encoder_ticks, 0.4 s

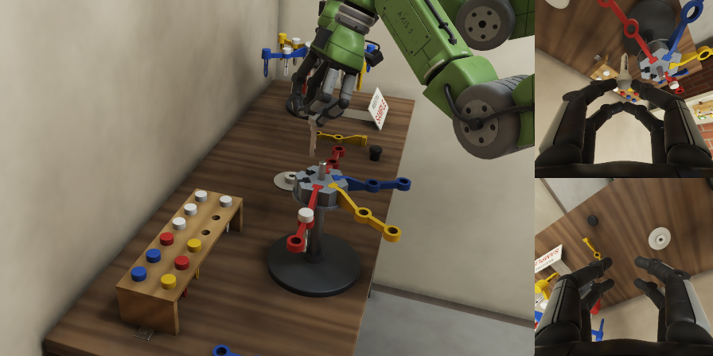R joints 17 -18 73 59 118 151 37, 463 -315 234, 0 0 -100, 45 89 0, 29, tips 18 -23 146, 18 22 146, -18 23 146, -18 -23 146. L joints -43 -8 51 80 77 164 89, 446 1 268, 31 29 -90, -70 72 -1, 17, tips 18 16 146, 18 -17 146, -18 -6 143, -18 6 143. Torso joints 817. Base. Camera 273 814 647, 24 -82 -52, -95 -30 3
2242,1839,2877,2725,3388,3763,2470,29,18,-23,146,18,22,146,-18,23,146,-18,-23,146,1557,1954,2632,2959,2927,3910,3055,17,18,16,146,18,-17,146,-18,-6,143,-18,6,143,817,0,0,2048

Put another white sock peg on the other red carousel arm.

2242,1840,2875,2725,3389,3762,2471,29,18,-23,146,18,23,146,-18,22,147,-18,-23,146,1496,1890,2727,2895,2918,3924,3113,2,18,5,142,18,0,140,-18,-1,140,-18,1,140,817,0,0,2048
